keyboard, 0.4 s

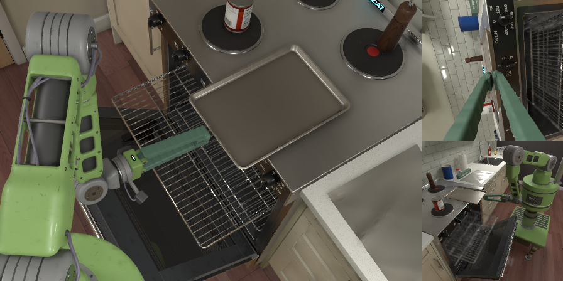R 42 1103 594, 84 17 52, -15 98 -9, 0. Camera 1498, 6 88 47, 100 -6 0

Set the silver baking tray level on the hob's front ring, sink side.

> d14 f1 w9
